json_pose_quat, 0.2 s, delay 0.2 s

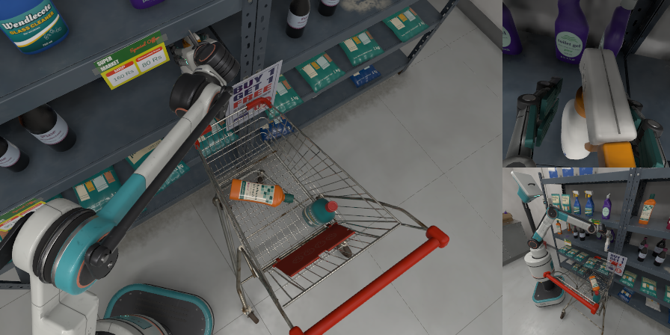R 890 -23 1028, 58 51 -64, 66 -75 0, 69. Camera 289 -294 1844, 34 3 -94, 21 -98 4
{"arm": {"position": [0.890, -0.023, 1.028], "rotation": [0.149, -0.847, -0.320, -0.398], "gripper": 0.069}}

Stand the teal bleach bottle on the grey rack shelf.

{"arm": {"position": [0.890, -0.023, 1.027], "gripper": 0.094}}
